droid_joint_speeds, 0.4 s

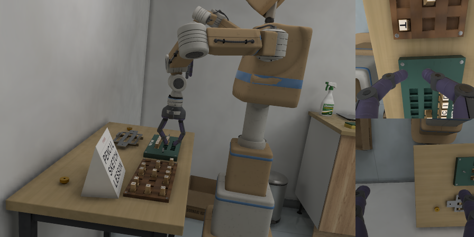R joints 120 28 -101 112 -84 25 83, 354 -205 307, 0 0 -100, 0 100 0, 126, tips 0 -74 146, 0 74 147. L joints 88 35 -113 108 -67 -9 -14, 341 252 79, 0 0 -100, 100 8 0, 20, tips 0 19 146, 0 -18 147. Torso joints 633. Base. Camera 170 1370 443, 13 -96 -23, -98 -16 11

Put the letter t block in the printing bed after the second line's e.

[0.00, 0.00, 0.00, -0.01, 0.00, 0.00, -0.01, 0.00, 0.000, 0.000, 0.000, 0.000, 0.000, 0.000, -0.16, 0.46, -0.12, 0.00, 0.21, -0.16, -0.49, 0.84, 0.000, 0.000, 0.000, 0.000, 0.000, 0.000, 0.000, 0.000, 0.000, 0.000]
